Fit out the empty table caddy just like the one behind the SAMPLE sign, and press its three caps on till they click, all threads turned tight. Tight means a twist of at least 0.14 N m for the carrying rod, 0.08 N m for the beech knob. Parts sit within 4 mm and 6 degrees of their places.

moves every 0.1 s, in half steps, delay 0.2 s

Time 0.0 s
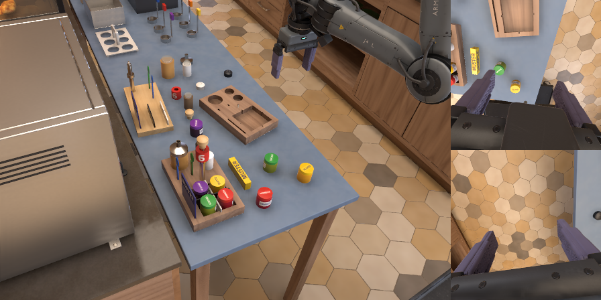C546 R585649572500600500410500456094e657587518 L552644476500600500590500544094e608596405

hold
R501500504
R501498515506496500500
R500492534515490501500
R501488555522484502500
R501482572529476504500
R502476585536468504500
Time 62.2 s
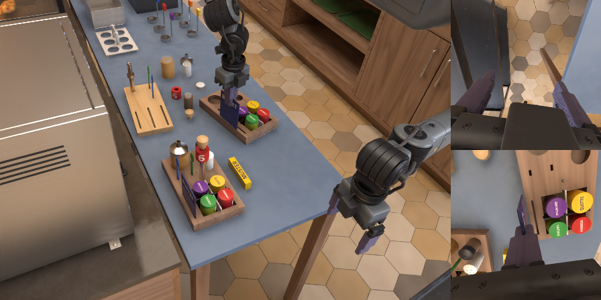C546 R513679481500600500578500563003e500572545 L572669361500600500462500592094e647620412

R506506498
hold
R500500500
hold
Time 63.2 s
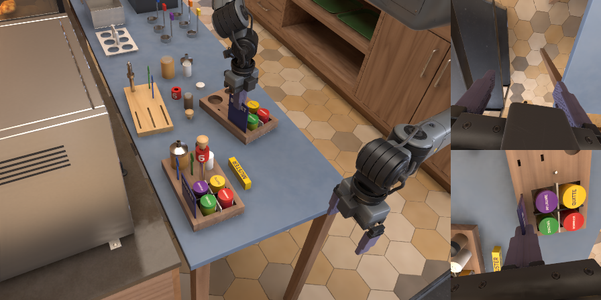C546 R518682481500600500577500564003e500575543 L572669361500600500462500592094e647620412

R500518500500498500500
R500516500
R500512500
R500506500
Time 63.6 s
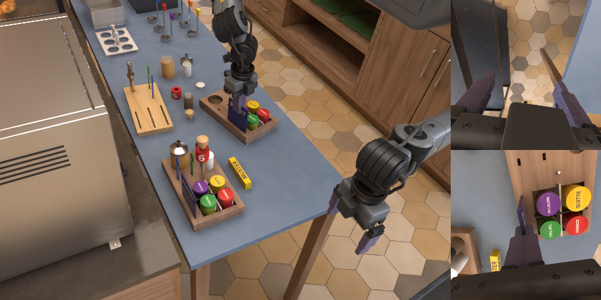C546 R518686481500600500576500565003e501577542 L572669361500600500462500592094e647620412

hold
hold
R500504500500500500519
hold
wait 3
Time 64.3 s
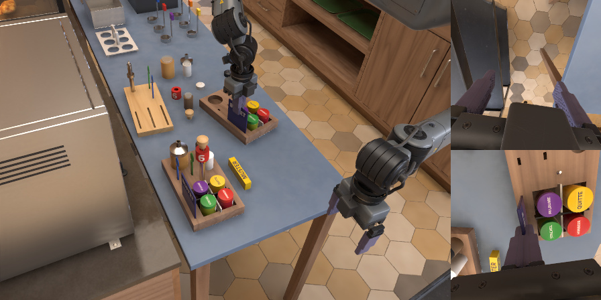C546 R518686481500600500576500565003e501577542 L572669361500600500462500592094e647620412

hold
R500492500
R500480500
R498466501
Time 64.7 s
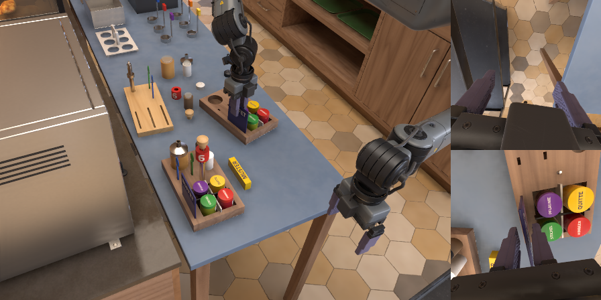C546 R518687481500600500576500565022e501577542 L572669361500600500462500592094e647620412

R498454501
R489460506500502500500
R476478515500504500500
R452492533500506500500
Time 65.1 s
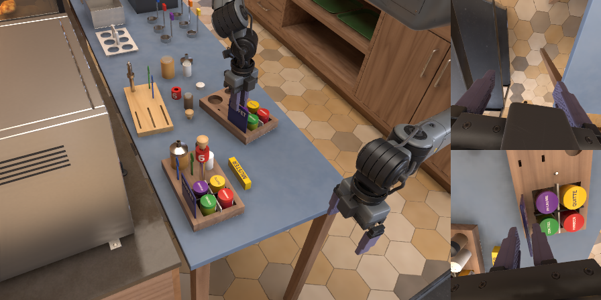C546 R518680481500600500576500565022e501574544 L572669361500600500462500592094e647620412

R425498551500508500500
R406498563500512500500e516464543
R401500567500512500500e513466536
R398500566500512500500
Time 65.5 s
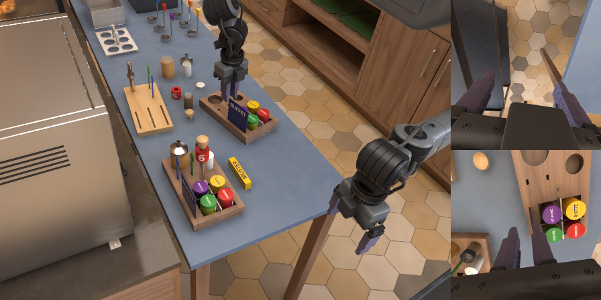C546 R505677489500600500580500560022e503567554 L572669361500600500462500592094e647620412

R399500567500512500500
R397498566500512500500
R397500568500514500500
R399500567501514502500
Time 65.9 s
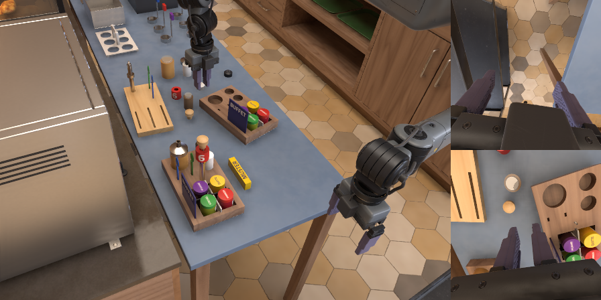C546 R485677502500600500585500553022e505563558 L572669361500600500462500592094e647620412

R399500567501512502500
R398500566500512500500e483498477
R398500566500512500500e477500466
R406498563501512502500
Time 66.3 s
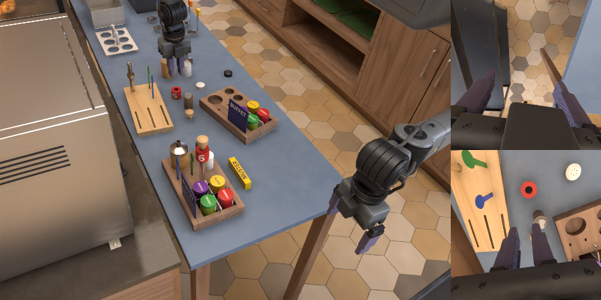C546 R463677517500600500589500545022e505562558 L572669361500600500462500592094e647620412

R420498555501510502500
R442502539501506502500
R467510521501504502500
R488512509
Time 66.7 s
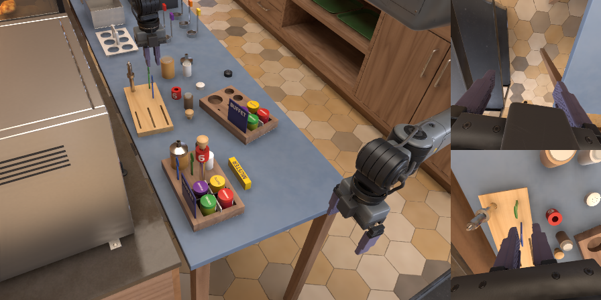C546 R442677530500600500593500537022e499563549 L572669361500600500462500592094e647620412

hold
hold
hold
R500508500502500499500
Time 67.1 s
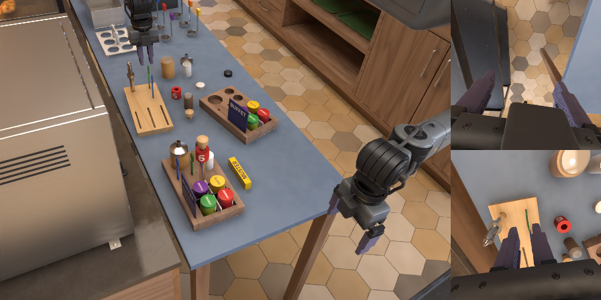C546 R438678533500600500594501535022e498566545 L572669361500600500462500592094e647620412

R500518500
R501530497
R502538499
R500536500
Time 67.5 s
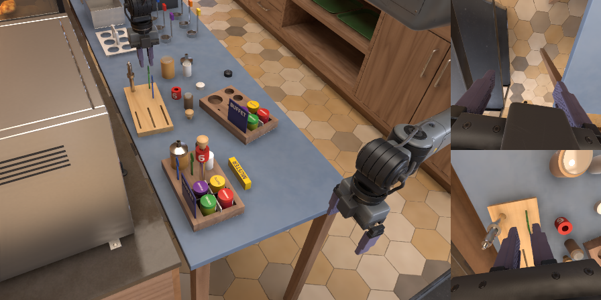C546 R438681533500600500594500535022e497567544 L572669361500600500462500592094e647620412

R500526500
R500514500
hold
hold
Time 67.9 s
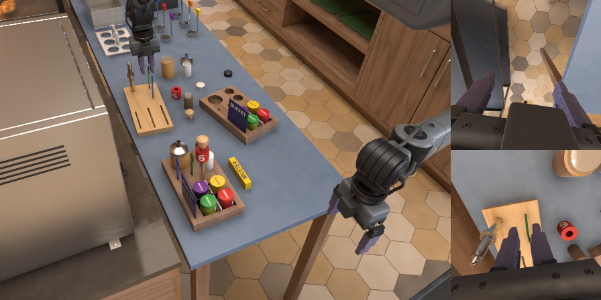C546 R438688533500600500593500535022e497572539 L572669361500600500462500592094e647620412

hold
R498498501500500500478
hold
R500500500
hold
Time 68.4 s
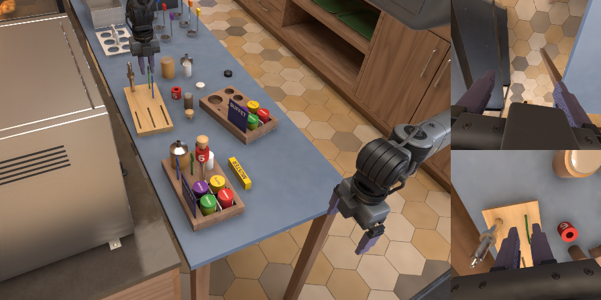C546 R438688533500600501594500535022e497572538 L572669361500600500462500592094e647620412

hold
hold
hold
hold
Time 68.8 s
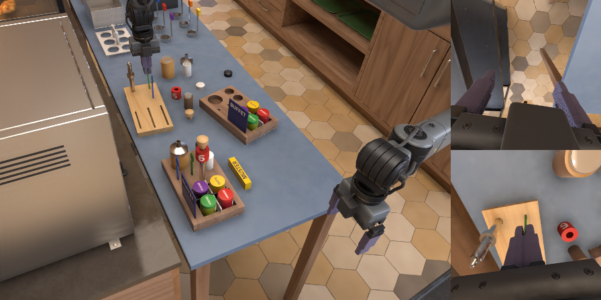C546 R438688533500600501594500535003e497572538 L572669361500600500462500592094e647620412

R500494500
R500480500
R502458499
R506436500
R523432494499496498500
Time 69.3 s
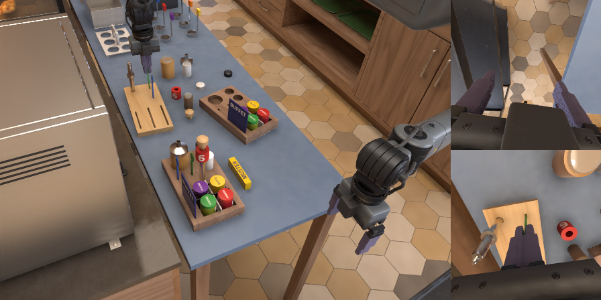C546 R438685533500600501594500535003e497569542 L572669361500600500462500592094e647620412

R553446482499492498500
R583468471499490498500
R606488463500488500500e538472561
R617498459500484500500
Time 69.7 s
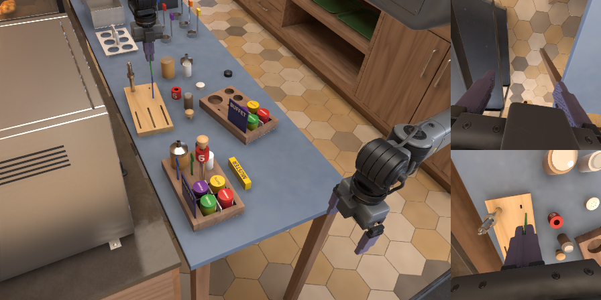C546 R446672530500600501592500539003e503560556 L572669361500600500462500592094e647620412

R623500457499484498500
R623502457499484498500
R621500457497484499500
R621500457499484498500
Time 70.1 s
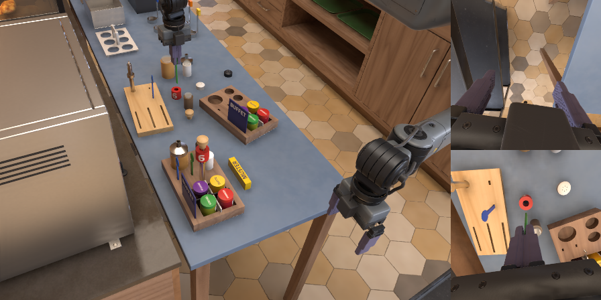C546 R472671522500600501587500549003e511557567 L572669361500600500462500592094e647620412

R619502458500484500500
R611510461500484500500
R599526467499486498500
R572534475499490498500
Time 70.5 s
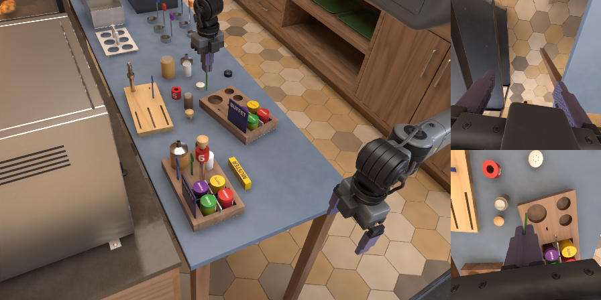C546 R498671513499600501581500559003e515558570 L572669361500600500462500592094e647620412

R539534485e488516485
R514524493
R502510499
hold
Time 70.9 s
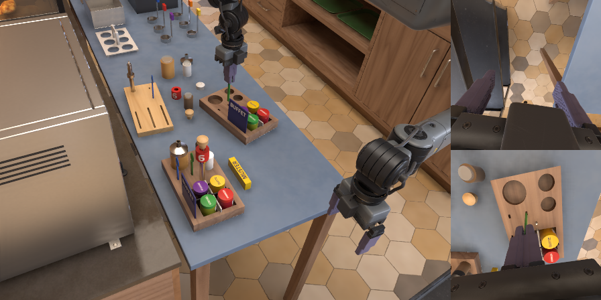C546 R511677508500600501577499564003e513562567 L573669361500600500462500592094e647620412

hold
hold
R497504499499498503500
R497510499
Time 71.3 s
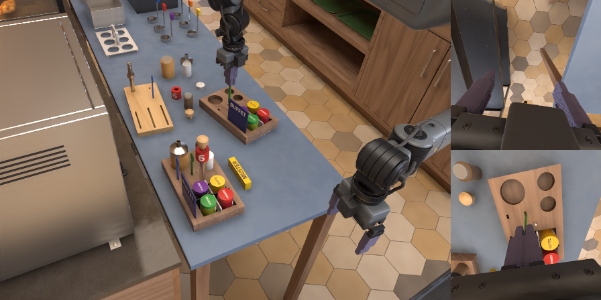C546 R511679508500600501577500564003e513562567 L572669361500600500462500592094e647620412

R500514500498500501500
R500518500
R500522500
R500524500
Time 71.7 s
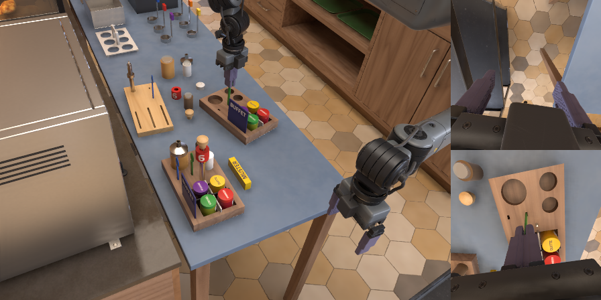C546 R511681508499600500577501564003e513564567 L572669361500600500462500592094e647620412

R500522500
R500518500
R500510500
hold
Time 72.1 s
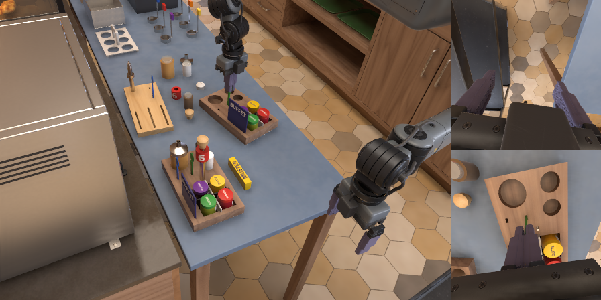C546 R511686508499600500576501564003e512566565 L572669361500600500462500592094e647620412

hold
R500502500500500500518
hold
hold
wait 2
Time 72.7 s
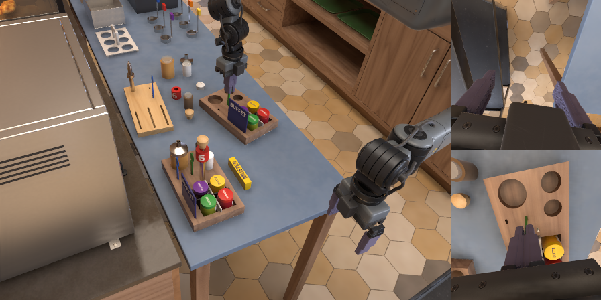C546 R511687508499600499576501564003e512566565 L572669361500600500462500592094e647620412

hold
R500492500
R500482500
R500466500
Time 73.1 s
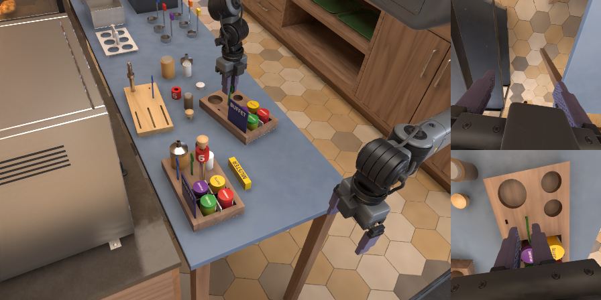C546 R511686508499600499576501564021e512566565 L572669361500600500462500592094e647620412

R498454501
R488458502500502500500
R470476505500504500500
R441490509500508500500
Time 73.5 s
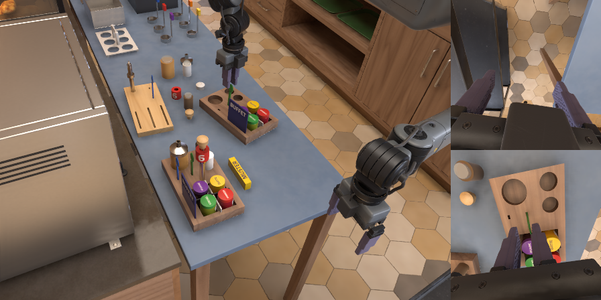C546 R511679508499600499577501564021e514563567 L572669361500600500462500592094e647620412

R412498516502514499500
R389500518502516499500
R381500519500516500500e473496474
R381500519500516500500e469496469
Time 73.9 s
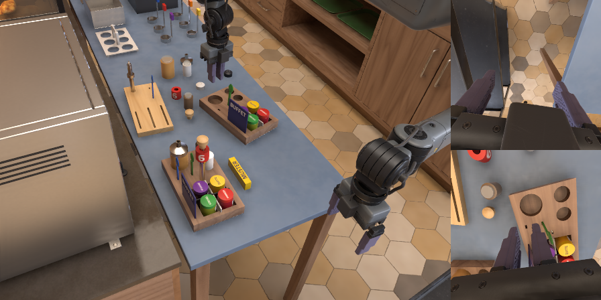C546 R492677511499600500582501557021e512561566 L572669361500600500462500592094e647620412

R380500521500518500500
R379498519500518500500
R379498519500518500500
R389500518500516500500
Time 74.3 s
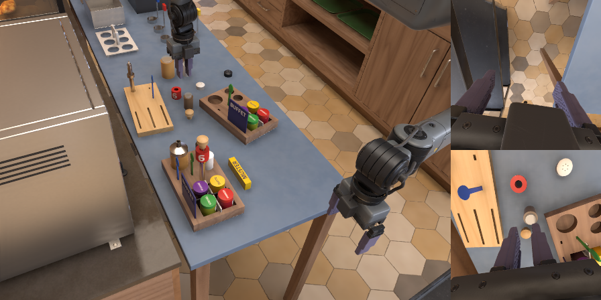C546 R466677515500600500589500545021e505561558 L572669361500600500462500592094e647620412

R406500516500512500500
R432502512500510500500
R462508508
R486512503503502501500
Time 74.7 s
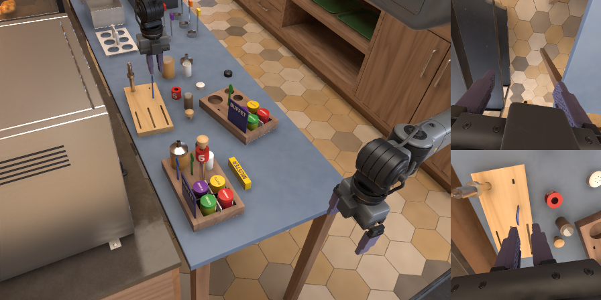C546 R445677518500600499593500536021e498564547 L572669361500600500462500592094e647620412

hold
hold
hold
R499508503
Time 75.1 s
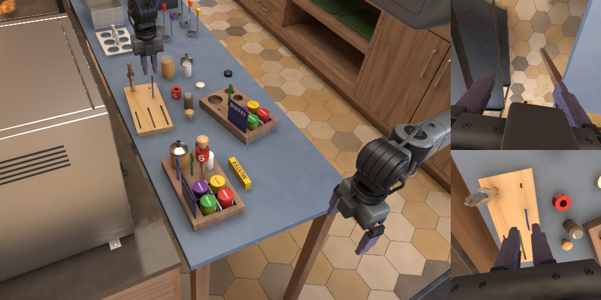C546 R443678519500600500594500535021e497565545 L572669361500600500462500592094e647620412

R501518502
R502530499
R500536500
R498534501
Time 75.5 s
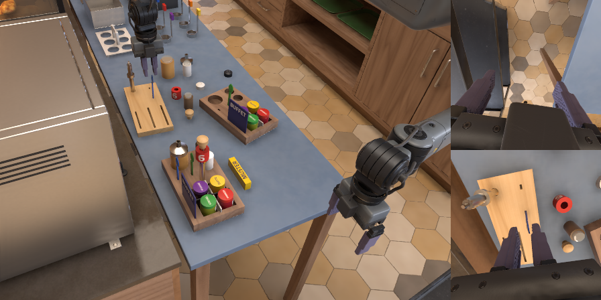C546 R443681519500600500594500535021e497566544 L572669361500600500462500592094e647620412

R500526500
R500514500
hold
hold
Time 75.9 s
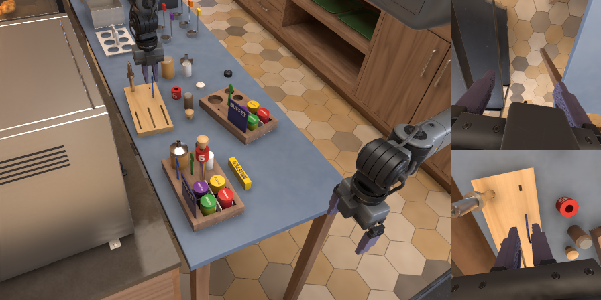C546 R443688519500600500594500535021e497571540 L572669361500600500462500592094e647620412

hold
hold
R500500500500500500479
hold
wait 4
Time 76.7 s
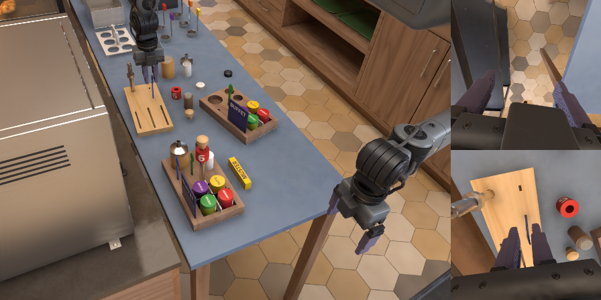C546 R443688519500600500594500535017e497571540 L572669361500600500462500592094e647620412

R500498500
R500486500
R500470500
R504446499e503460531
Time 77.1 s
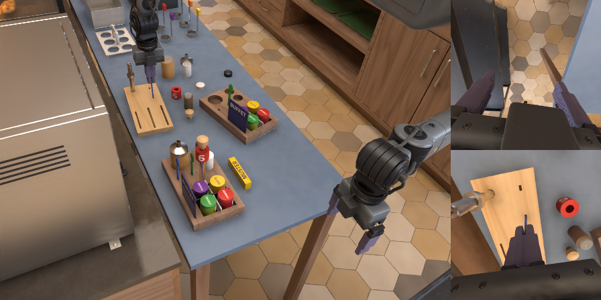C546 R443687519500600500594500535003e497571540 L572669361500600500462500592094e647620412

R514430497
R539438490499494498500
R569456479499488498500
R600478469500484500500
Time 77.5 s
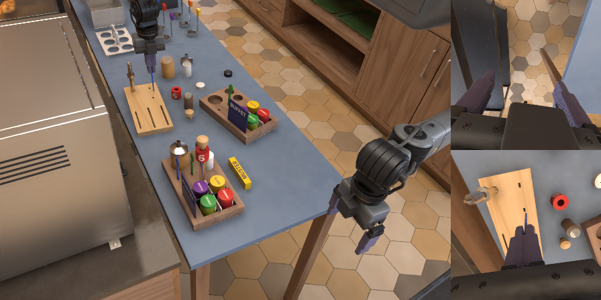C546 R447674518500600500593500537003e499562549 L572669361500600500462500592094e647620412

R616494463500482500500
R623502463499480498500
R622502461499480498500
R623500463499480498500e516496520
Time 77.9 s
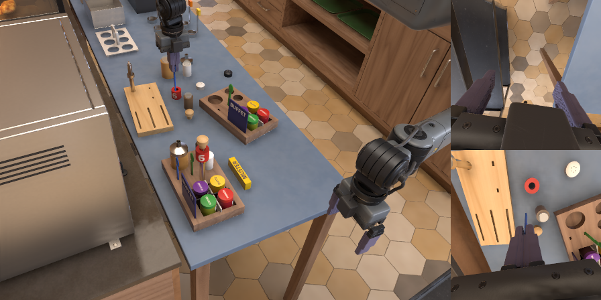C546 R471671511499600500587500549003e506559560 L572669361500600500462500592094e647620412

R619504464499480498500
R601518469500482500500
R580530474500486500500
R548534484
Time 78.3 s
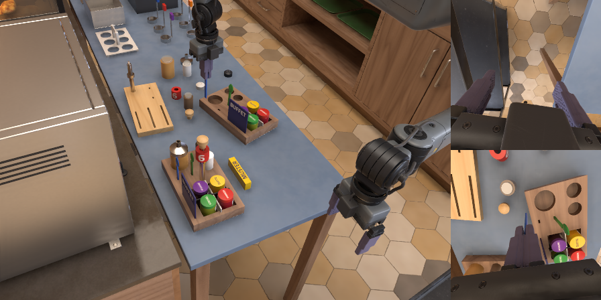C546 R496672503499600500579500561003e509560563 L572669361500600500462500592094e647620412

R519532495
R504518500
R500506500500498500500
hold
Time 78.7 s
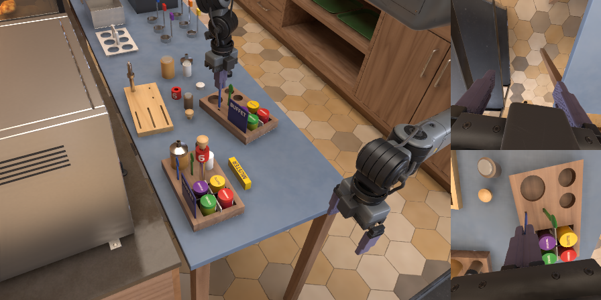C546 R503679501500600500577500564003e508564561 L572669361500600500462500592094e647620412

hold
R500504500498500501500
R499508498
R500514500
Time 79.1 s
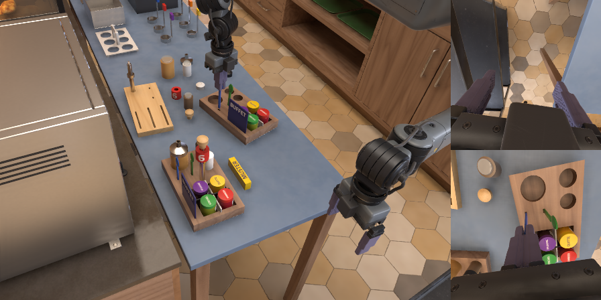C546 R503679501499600500577500564003e508564561 L572669361500600500462500592094e647620412

R500518500
R500522500
R500524500
R500522500
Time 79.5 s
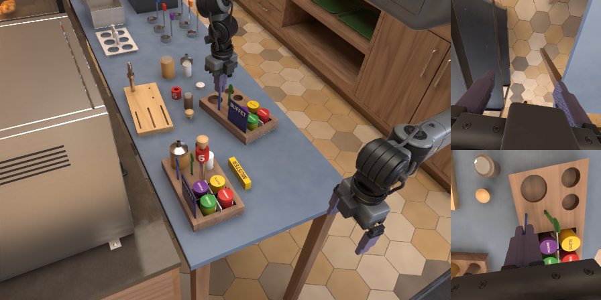C546 R503683501499600500577501564003e508566560 L572669361500600500462500592094e647620412

R500518500
hold
R500502500
hold
